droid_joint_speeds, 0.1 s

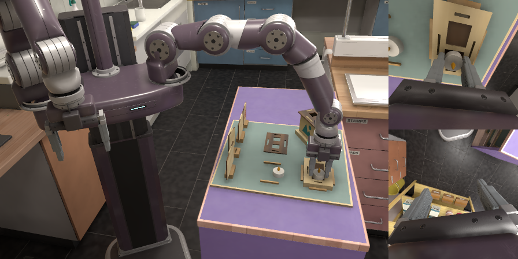R joints -22 12 5 126 0 37 21, 342 -76 333, 0 0 -100, 0 100 0, 94. L joints 57 79 -4 76 -1 29 -89, 318 595 45, -1 0 -100, 53 85 0, 36. Torso joints 880. Base. Camera 1014 25 773, -81 20 -55, 28 96 -7

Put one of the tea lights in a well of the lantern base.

[0.00, 0.00, 0.00, 0.00, 0.00, 0.00, 0.00, 0.00, 0.00, 0.00, 0.00, 0.00, 0.00, 0.00, 0.00, 0.65, 0.000, 0.000, 0.000, 0.00]
